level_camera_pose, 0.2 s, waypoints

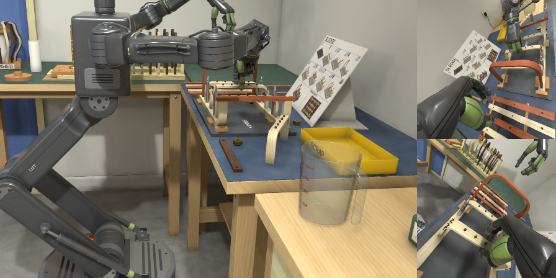R 121 311 1492, 0 100 5, -17 -5 98, 18, tips 15 30 124, 23 63 125, 6 63 125, -10 42 56, -22 41 51. L 58 161 1816, 0 100 0, -81 0 58, 40, tips 15 -19 125, 24 -75 126, 7 -75 125, -10 -40 66, -21 -39 60. Base. Camera 1264, 1 33 95, 100 -4 0
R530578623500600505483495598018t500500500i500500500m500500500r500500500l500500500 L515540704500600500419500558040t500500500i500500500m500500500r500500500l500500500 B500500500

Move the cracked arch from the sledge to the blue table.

R530573623499600505484495599004t503522492i499489496m499489496r500501499l501499501 Lm500499500
